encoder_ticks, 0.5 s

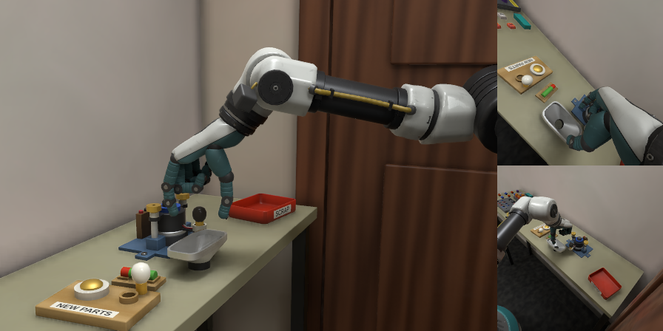R joints 6 21 96 12 -65 14, 479 -364 85, 0 0 -100, 98 -18 0, 40, tips 15 9 124, 15 85 125, 6 44 74, -10 40 64, -22 40 58. Torso joints 452. Base. Camera 412 359 284, -1 -98 -18, -100 1 0
2112,2282,3144,2188,1304,2203,40,15,9,124,15,85,125,6,44,74,-10,40,64,-22,40,58,452,0,0,2048

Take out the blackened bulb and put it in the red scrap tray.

2172,2469,3029,2636,1320,1758,40,15,9,124,15,84,125,6,44,74,-10,40,66,-21,39,59,452,0,0,2048
